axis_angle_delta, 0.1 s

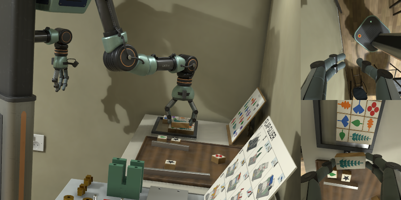R 465 -318 78, 0 -1 -100, 79 -61 0, 67, tips 0 -43 146, 12 41 146, -12 41 147. L 221 229 118, 0 0 -100, -82 -58 0, 25, tips 0 22 145, 12 -21 146, -12 -21 146. Base. Camera -864 -1630 560, 65 73 -21, 76 -64 9

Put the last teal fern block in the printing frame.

right position: 0.9 3.6 -0.1; rotation: 0.02 0.01 1.00 21.0; gripper: 5.3; thumb: 0.0 0.7 0.0; index: 0.0 -0.6 -0.1; middle: 0.0 -0.6 0.0
left position: 0.0 0.0 0.0; rotation: 0.46 -0.89 -0.02 0.1; gripper: 2.6; thumb: 0.0 0.1 -0.1; index: 0.0 0.0 0.0; middle: 0.0 0.0 0.0
base: 0.0 0.0 0.0
